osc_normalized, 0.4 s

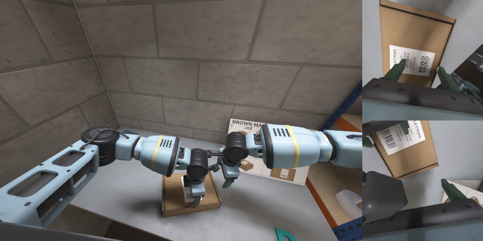R 418 -138 147, 10 2 -100, 98 14 10, 92. L 349 -16 101, 0 0 -100, -97 -23 0, 82. Base. Camera 97 10 659, 81 9 -58, 11 -99 0

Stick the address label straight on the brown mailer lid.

[0.000, 0.000, 0.000, 0.000, 0.000, 0.000, -0.67, 0.134, 0.035, -0.124, 0.001, -0.005, 0.000, -0.48, 0.000, 0.000, 0.000]
